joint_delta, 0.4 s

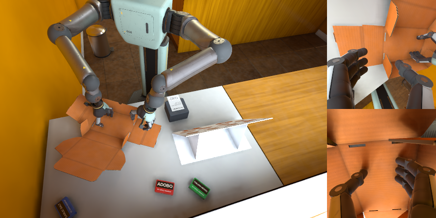R joints 95 10 -114 77 -68 11 -24, 572 -52 800, -1 0 -100, -100 -2 1, 60, tips 0 -40 144, 23 38 147, 0 38 146, -23 37 147. L joints 108 45 -116 98 -56 20 -123, 569 180 904, 5 -36 -93, -1 -93 36, 59, tips 0 39 145, 23 -38 146, 0 -38 146, -23 -38 146. Torso joints 675. Base. Camera 987 420 1713, -55 -15 -82, -32 95 4

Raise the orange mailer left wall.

R488498493496513489498504t500496501i500498501m500500501r500505501 L471582440452566530343501t500500500i500500500m500500500r500500500 T499 B500500500
